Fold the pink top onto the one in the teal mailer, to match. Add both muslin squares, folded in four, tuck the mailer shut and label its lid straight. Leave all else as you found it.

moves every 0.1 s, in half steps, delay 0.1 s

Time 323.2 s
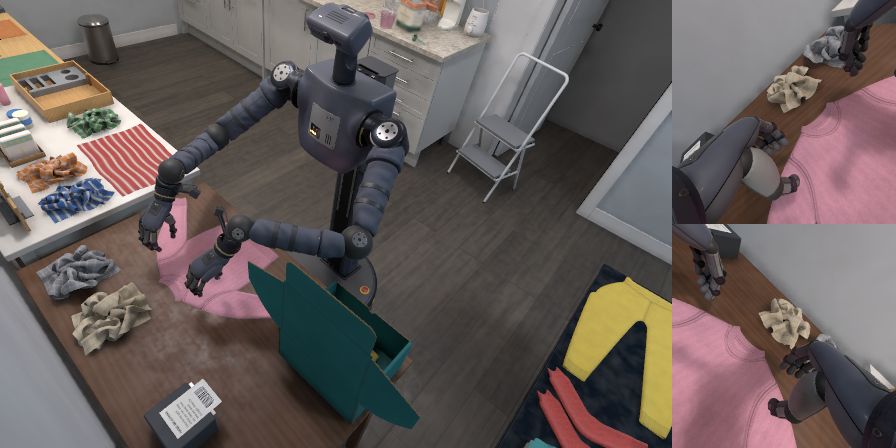C545 R391745458506600497454501411047t515516624i521578625m504577625r488578622l472581610e412713558 L427745425497600506584499555046t515484624i521422625m504423625r488421622l473419610e529702438

L490508498
L501498502499500503500
hold
hold
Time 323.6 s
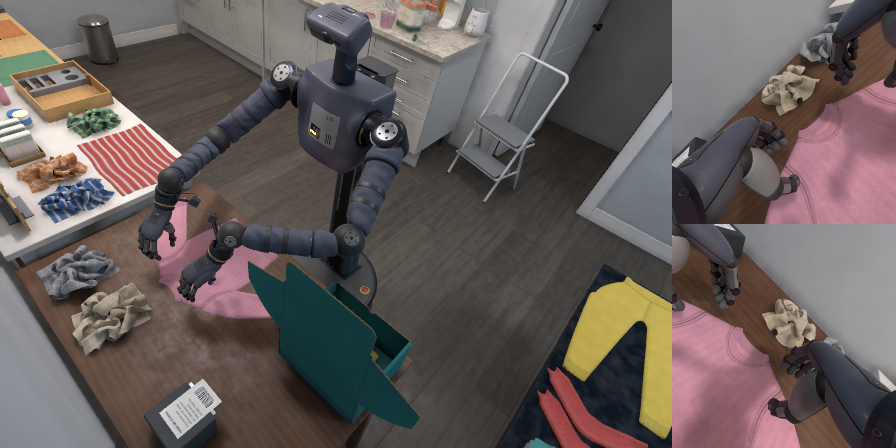C545 R391747456506600497454500411047t515516624i521578625m504577625r488578622l472581610e413713557 L425747425496600506584500554046t515484624i521422625m504423625r488421622l473419610e528702438

R498522496 L496522497
R497542495 L494542496
R500550496501500497500 L495552498
R500546496 L495544498
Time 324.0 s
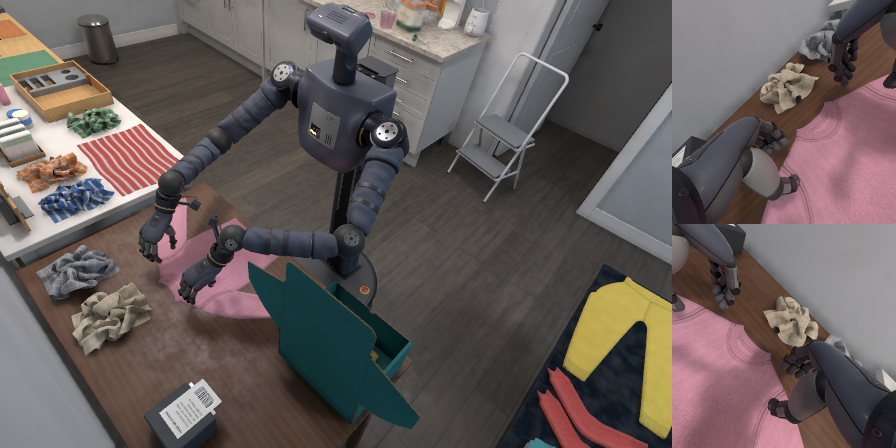C545 R390753455506600497454500411047t515516624i521578625m504577625r488578622l472581610e414715556 L424753424496600506584500554046t515484624i521422625m504423625r488421622l473419610e527705440

R501530497 L497528499
hold
hold
hold
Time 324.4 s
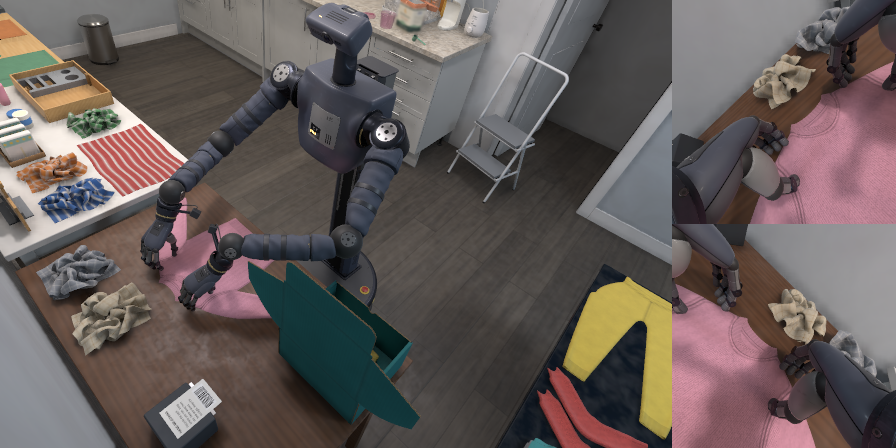C545 R390758454507600497454501411047t515516624i521578625m504577625r488578622l472581610e415715556 L423758424496600506584500554046t515484624i521422625m504423625r488421622l473419610e526706441

L500500500
R500502500 L500502500
R500504500 L500506500
L498508501
R500502500 L499508503
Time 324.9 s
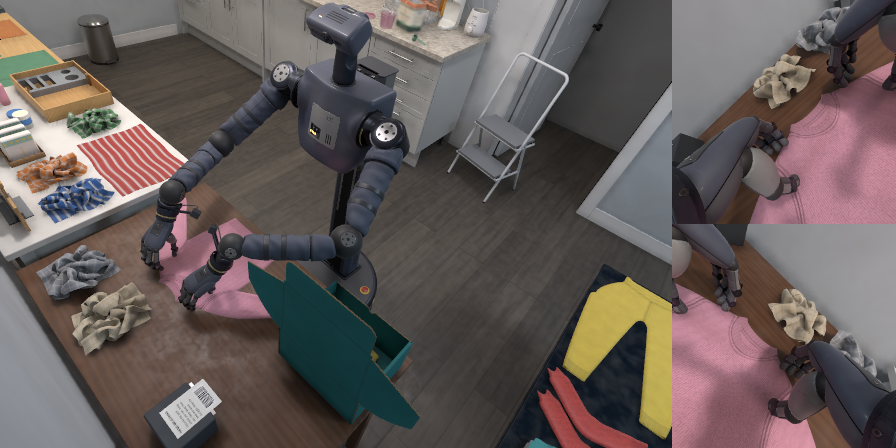C545 R390758454507600497454500411047t515516624i521578625m504577625r488578622l472581610e415716556 L423759424496600506584500554046t515484624i521422625m504423625r488421622l473419610e526706442

R500502500 L501506502
R500502500 L500506500
R502502499 L500508500
R502504499 L501508502
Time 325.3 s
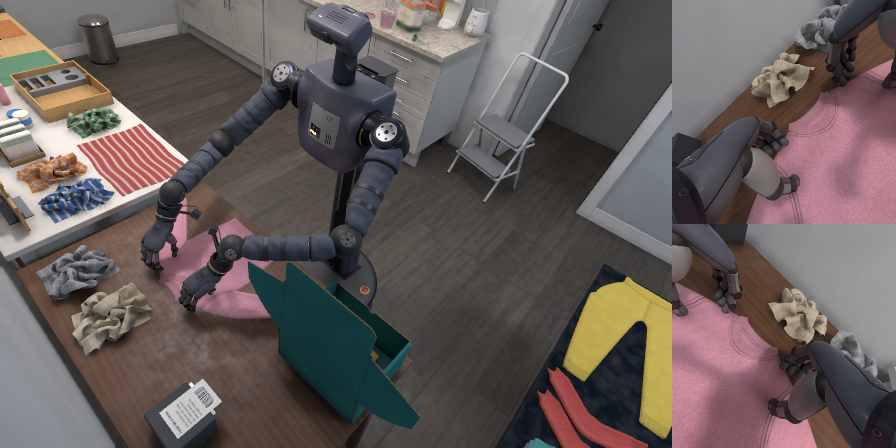C545 R390759454507600497454500411047t515516624i521578625m504577625r488578622l472581610e416716556 L423760424496600506584500554046t515484624i521422625m504423625r488421622l473419610e526707442

R500502500 L501508502m500499501
hold
Lm500499501
Lm500498501
Rt500504500i500496500m500496500r500496500l500498500 Lt501496500i500504500m500503500r500504500l500503500
Rt500505500i500495500m500495500r500495500l500497500 L501510502t501495500i500505500m500504500r500505500
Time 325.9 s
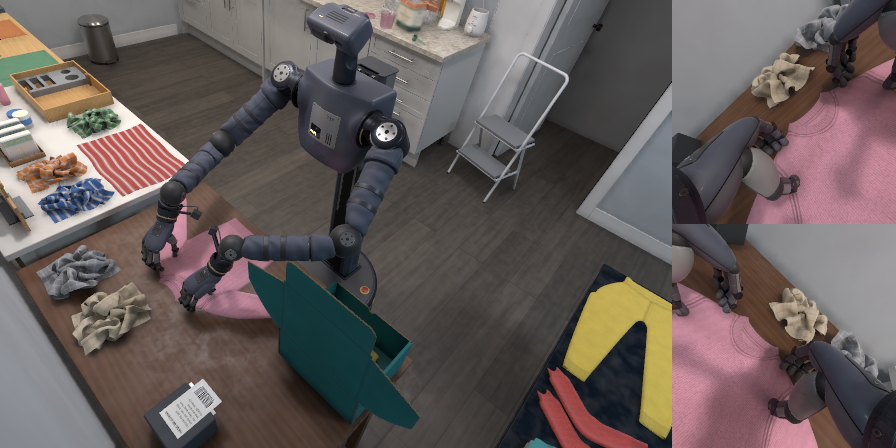C545 R391759454507600497454500411046t515516624i521578625m504577625r488578622l472581610e416716556 L423760424496600506584501554046t515484624i521423625m504423625r488421622l473419610e526707442

Rt500505500i500495500m500495500r500495500 Lr500505500l500503500
Rt500504500i500495500m500495500r500495500l500497500 L503512501i500505500m500504500r500505500l500503500
Rt500504500i500495500m500495500r500495500l500497500 L502512499t500496500i500505500m500504500r500505500l500503500
Rt500504500i500495500m500495500r500495500l500497500 Lr500505500l500504500
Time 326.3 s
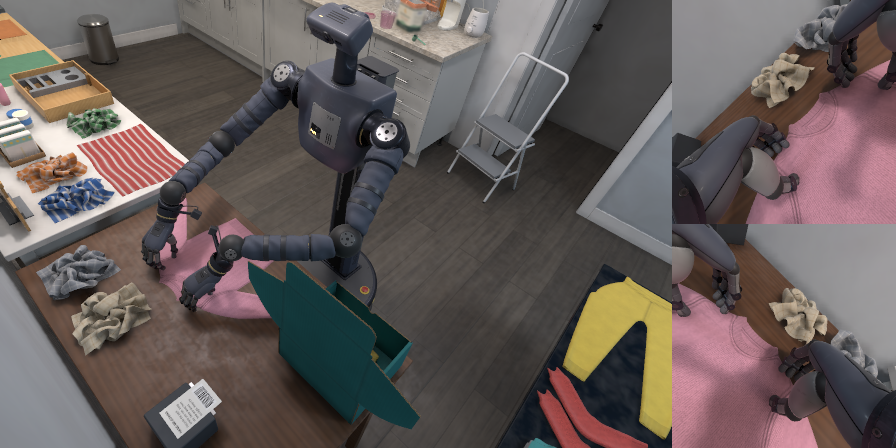C545 R391759455507600497454500411034t515522624i521571625m504571625r488572622l472577610e416716556 L423760424496600506584500554039t515482624i521429625m504428625r488428622l472424610e526707442

Rt500504500i500495500m500495500r500495500l500497500 Lt501500500i500505500m500504501r500505500l500504500
Rt500504500i500495500m500495500r500495500l500497500 Li500505500m500504501r500505500l500504500
Rt500504500i500495500m500495500r500495500l500496500 L502510499i500505500m500504500r500505500l500504500
Rt500505500i500495500m500495500r500495500l500496500 Li500505500m500504500r500505500l500505500
